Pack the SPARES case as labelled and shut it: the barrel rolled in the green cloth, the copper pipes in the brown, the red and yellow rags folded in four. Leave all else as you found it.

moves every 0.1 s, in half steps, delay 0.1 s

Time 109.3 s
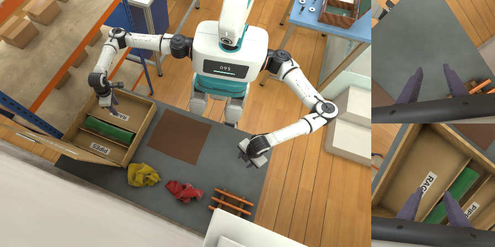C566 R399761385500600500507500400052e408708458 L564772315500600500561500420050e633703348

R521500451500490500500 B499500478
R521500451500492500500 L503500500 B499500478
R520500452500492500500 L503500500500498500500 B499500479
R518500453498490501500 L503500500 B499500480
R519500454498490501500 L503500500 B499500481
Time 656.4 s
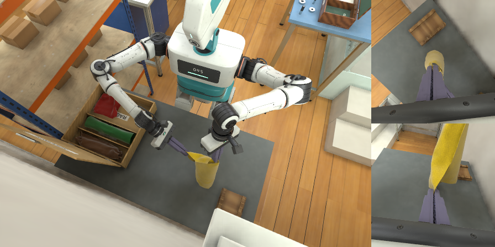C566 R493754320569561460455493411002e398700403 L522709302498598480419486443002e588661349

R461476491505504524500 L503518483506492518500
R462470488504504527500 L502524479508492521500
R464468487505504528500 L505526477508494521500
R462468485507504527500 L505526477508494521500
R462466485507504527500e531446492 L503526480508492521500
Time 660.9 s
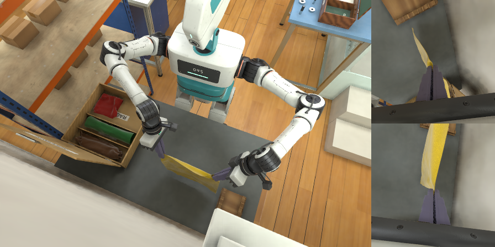C566 R468727310509595469458475413002e423667395 L523726287449586495447463424002e609683344

hold
R495510506 L497512507500502500500
R489522513 L495522511
R486526515 L495528513497504500500
R488526514502500499500 L495528513497504500500
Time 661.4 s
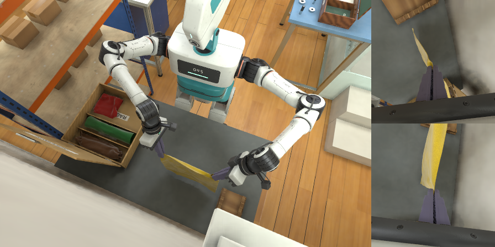C566 R467729312509594468458475413002e421667396 L522729289448586495446463424002e610683344

R488526514 L496528512497504500500
R489528515 L496528512
R495530521 L501530519497504500500
R506532525 L507534524497506500500
R511534526 L513536525497506500500
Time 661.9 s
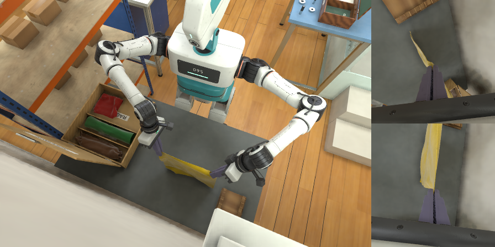C566 R465737316510595469458476412002e416669399 L521736293449586495443462427002e613686345

R511532526 L513534525497506500500
R510526527502500499500 L512524528497506500500
R510516527e497492510 L511516529499504498500
R512512528503500500500 L512512528499504498500
R512510528503500500500 L512510528499506498500
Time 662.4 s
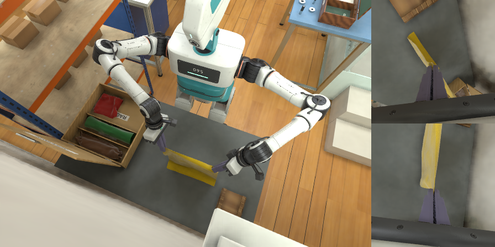C566 R468744323510595469458476412002e413669401 L525744300449586495439460431002e619690348

R511512529 L512510528
R511512529502500499500 L511512529500504500500
R512516531503500498500 L512518531500506500500
R513522532 L513524532500506497500
R513526532502498499500 L513524532500506497500
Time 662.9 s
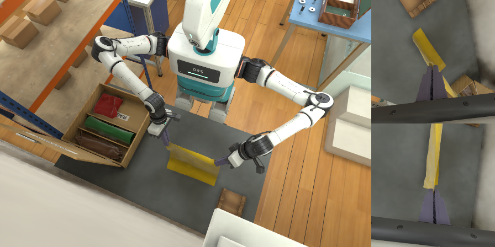C566 R471748331510595471458478412002e412668403 L528748308449586497436460435002e625693352

R513524532503498498500 L513524532502506499500
R514524534 L514524534500506500500e517508517
R513524535504500499500 L514524534500504500500
R512524531 L512522531502504499500
R511524526504498499500 L512524528
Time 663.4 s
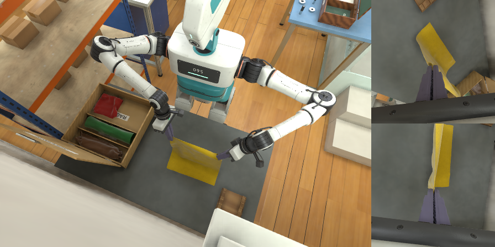C566 R475754341512596474458481411002e411669404 L532754317450586499433460438002e630696357

R511524526e502498499 L511526526503502498500
R510524527503500498500e502498499 L511526526503502498500
R511524526503500498500 L511524526503502498500
R511526526 L510524525503502498500
R511524526503498500500 L510524525
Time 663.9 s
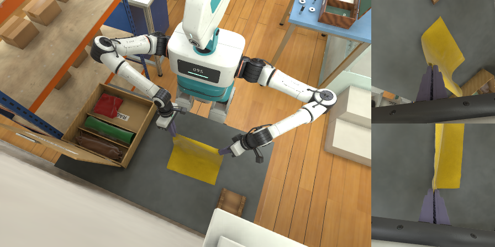C566 R478761348513596477459484410002e411669403 L535761325451587503431463438002e633699360

R509522526504498499500 L511524526504502499500
R509524523 L510524525506500498500
R508526521503500498500 L509524523508496497500
R508526521505498497500 L509524520508494497500
R507522520 L508524519506494498500
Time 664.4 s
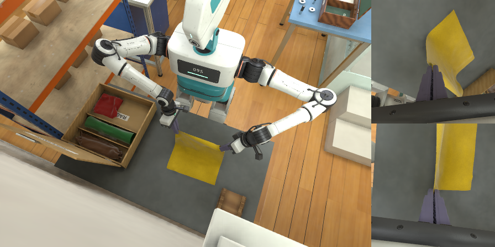C566 R481768354514597480459487410002e412671401 L538768331453588507430467436002e636702363

R504514512503500500500 L505514511504496499500
L502504503
hold
L500500500
R500498497 L499500498
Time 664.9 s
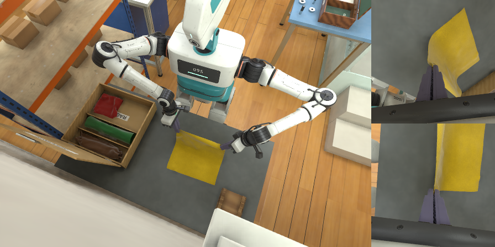C566 R482771357515597482460489409002e412672400 L539771334453588508432470433002e636703364

R497496490502498496500 L497496490507490495500
R493494480505498494500 L493494480514480492500
R490492475508498494500 L491492477517476493500
R490492473507498495500 L493492476517476493500
R491492474507498495500 L493492476517474493500
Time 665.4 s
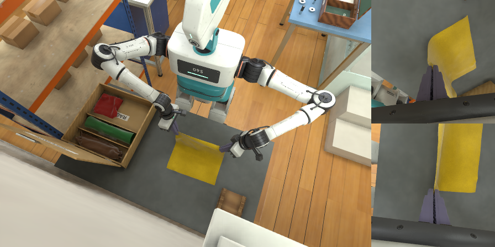C566 R480770353519597487461495408002e410675400 L537770330456589511442480421002e633701359

R491492474507498495500 L491494474517474490500
R489500471505498494500 L490502473517474490500e470476472
R488510466505498494500 L491510470516474491500e468482472
R488514466507498495500e504522485 L490512468514476492500
R490514468507498495500 L489514471516476491500
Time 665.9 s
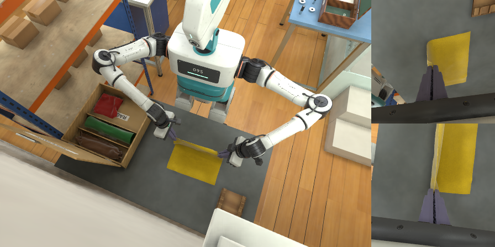C566 R478770345524597493463503407002e408681398 L535770322460590515462499408002e625696352

R491518470505498497500 L490518473513476491500
R490524473505498497500 L493524476511478492500
R491524474505498497500 L493524476511480492500
R491524474505500497500 L493524476511480492500
R491524474503500498500 L493524476510482493500
